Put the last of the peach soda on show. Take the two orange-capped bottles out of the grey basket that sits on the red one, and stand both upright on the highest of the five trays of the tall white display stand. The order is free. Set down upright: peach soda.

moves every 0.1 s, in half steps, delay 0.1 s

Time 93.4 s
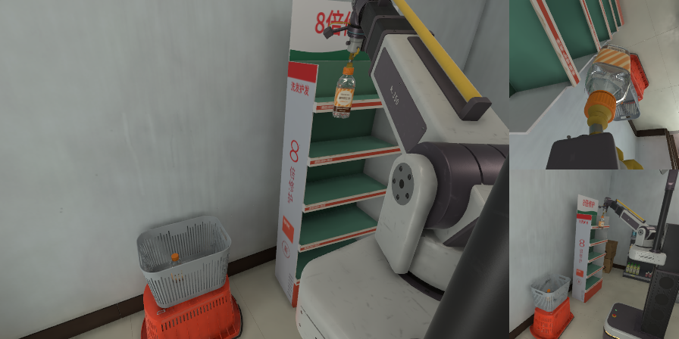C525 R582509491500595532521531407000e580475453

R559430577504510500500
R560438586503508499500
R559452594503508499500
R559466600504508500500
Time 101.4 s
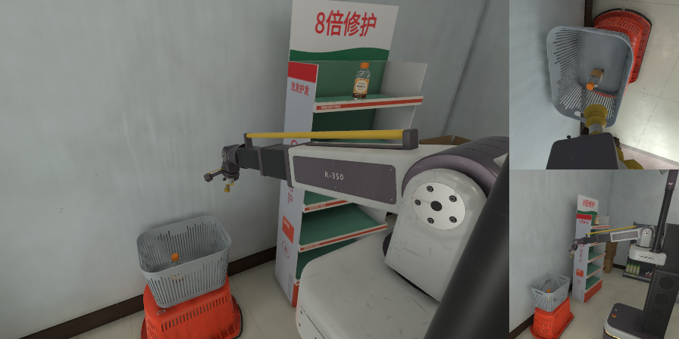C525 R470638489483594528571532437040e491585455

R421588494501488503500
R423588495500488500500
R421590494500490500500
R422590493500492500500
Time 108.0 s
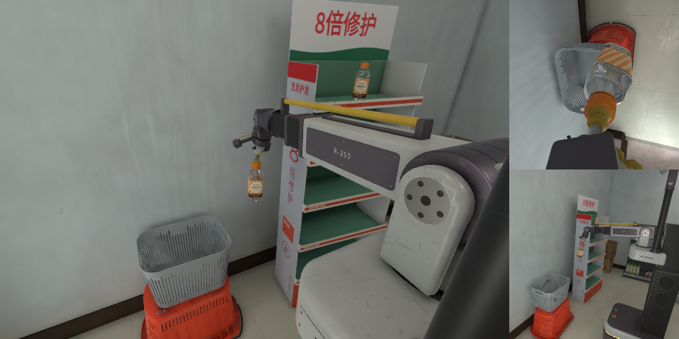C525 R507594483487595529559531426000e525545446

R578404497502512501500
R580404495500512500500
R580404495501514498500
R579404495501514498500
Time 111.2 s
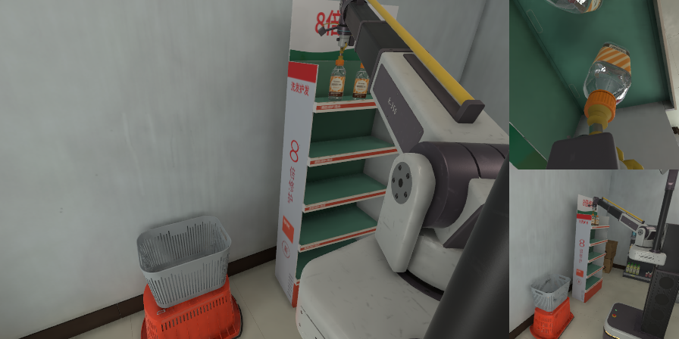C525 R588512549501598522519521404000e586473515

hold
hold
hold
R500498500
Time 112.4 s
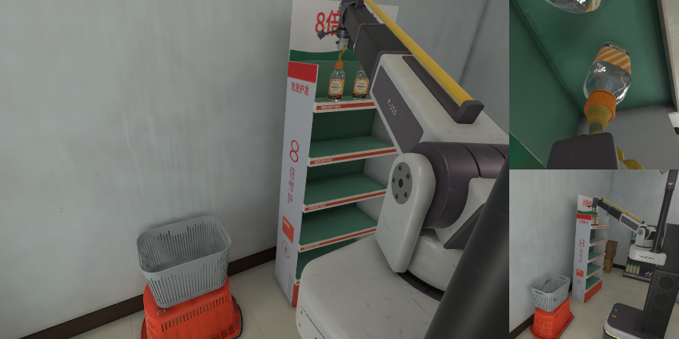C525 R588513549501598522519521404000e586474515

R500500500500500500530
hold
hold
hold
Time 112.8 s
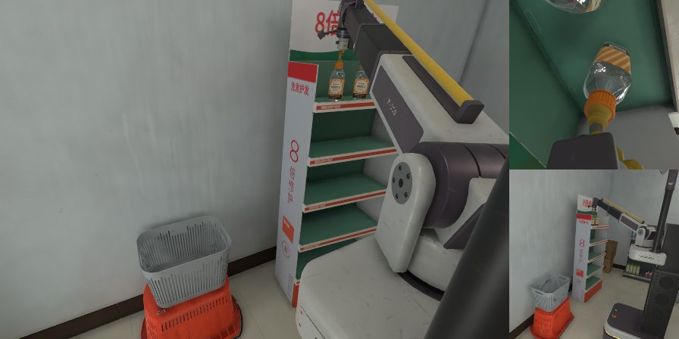C525 R588513549501598521519521404040e586474515

R501498498
R502488494
R502476490502500501500
R504458472504500501500
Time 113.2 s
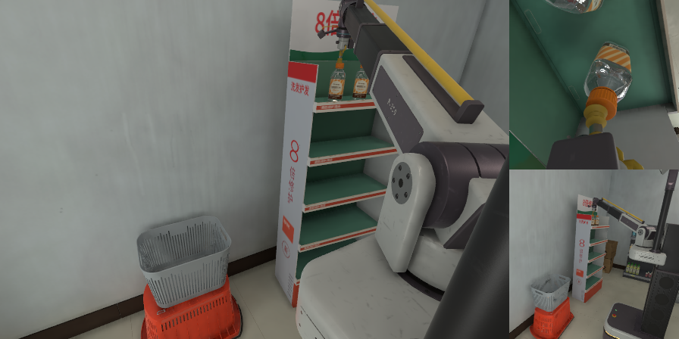C525 R588512549501598522519521404040e586472514

R507446451506502500500
R511444429507504498500
R513450413507504498500
R514460403506502500500
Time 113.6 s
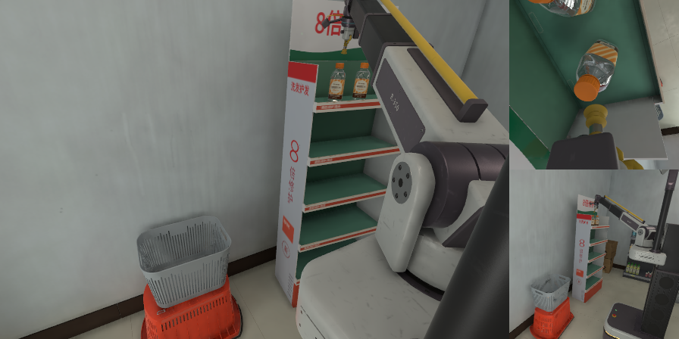C525 R590501538502597526518525405040e587464500

R516468399506502500500
R516478404507504498500
R515486412507504498500
R510490431
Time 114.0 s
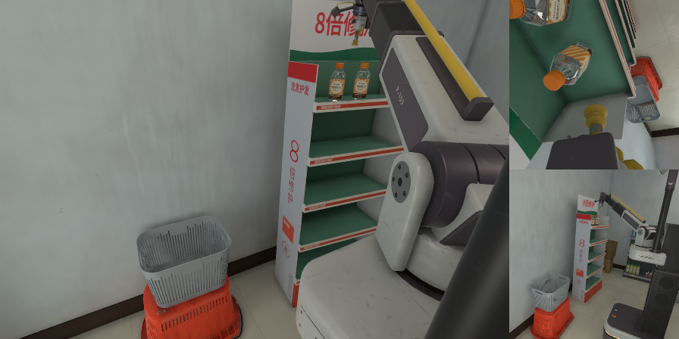C525 R593496518503595531516530406040e590461479

R507494451502500501500
R503496475
hold
hold
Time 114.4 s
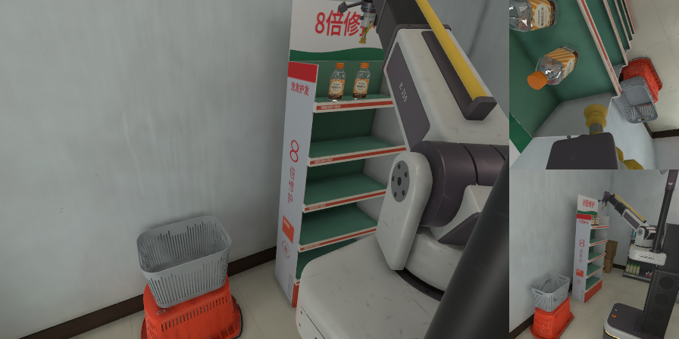C525 R594494509503595532516532406040e590460472

hold
hold
hold
hold
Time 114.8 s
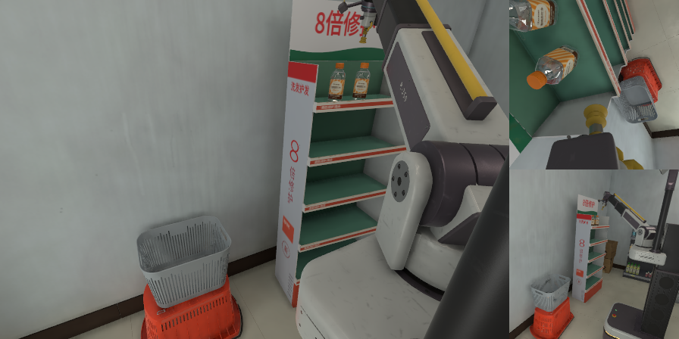C525 R594494510503595532516531406040e590460472

hold
hold
hold
hold
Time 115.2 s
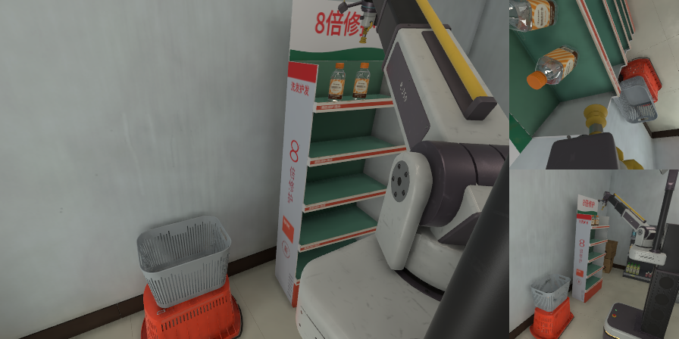C525 R594494510503595532516531406040e590460472

hold
hold
hold
hold
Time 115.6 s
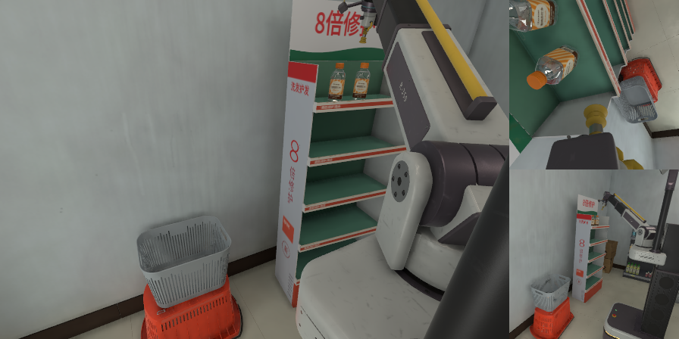C525 R594494510503595532516531406040e590460472

done
